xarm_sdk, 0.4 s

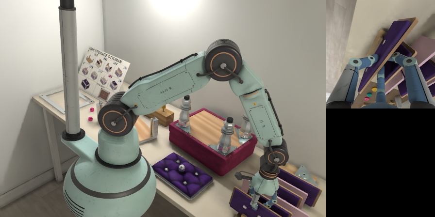R 259 -444 109, 0 0 -100, 100 -4 0, 22, tips 0 -14 147, 18 12 146, -18 12 147. Base. Camera -518 -605 903, 66 55 -51, 66 -75 6
arm.set_servo_cartesian([259.0, -443.6, 109.0, -180.0, 0.3, 87.7])
arm.set_gripper_position(131)
arm.move_thumb(0.0, -13.8, 146.9)
arm.move_index(18.2, 11.5, 146.3)
arm.move_middle(-18.0, 11.6, 146.7)
base.move(0.0, 0.0, 0.0)

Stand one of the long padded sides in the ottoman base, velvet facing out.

arm.set_servo_cartesian([258.2, -443.2, 200.9, -180.0, 0.4, 87.8])
arm.set_gripper_position(42)
arm.move_thumb(0.0, 2.9, 137.7)
arm.move_index(12.7, -0.3, 142.0)
arm.move_middle(-11.8, -1.1, 142.1)
base.move(-0.1, 0.1, 0.0)
